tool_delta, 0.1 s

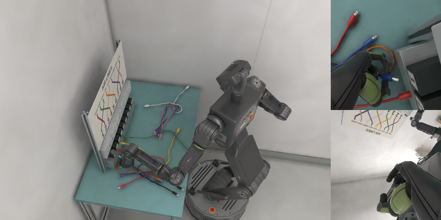R 378 1428 1433, -19 -98 2, -84 15 -51, 17, tips 17 24 107, 17 69 108, 6 44 74, -10 40 66, -21 39 59. L -294 1709 1029, -28 65 71, 8 -72 69, 0, tips 14 -36 105, 27 -55 108, 7 -46 62, -10 -44 56, -22 -42 50. Base. Camera 1746, -1 77 64, 100 2 0

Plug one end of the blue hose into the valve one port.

R500500500500500500501t500500500i500501500m500500500r500500500l500500500 L503496501506500499500t505489494i493510492m500500500r500500500l500500500
